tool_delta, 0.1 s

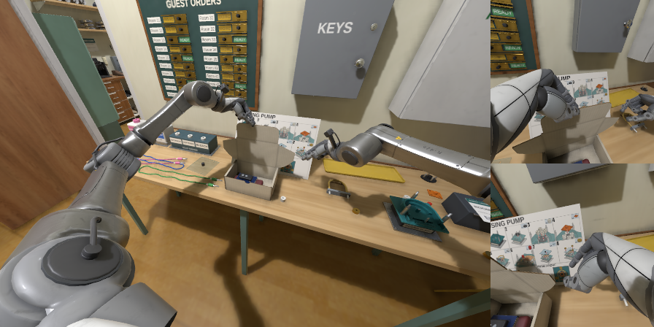R 258 382 576, -58 71 40, 57 0 82, 12, tips 15 31 134, 17 71 135, 7 47 81, -11 44 71. L 28 261 639, 65 75 -11, -33 15 -93, 0, tips 17 -44 134, 19 -54 135, 7 -47 74, -11 -44 66. Base. Head 27 36. Camera 1361, 0 59 81, 100 0 0

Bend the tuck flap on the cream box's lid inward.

R500500501500500500501t500501500i500500500m499500500r500500500 L497519503501499501500t501493498i501507497m500500501r500500501 B500500500 E499500
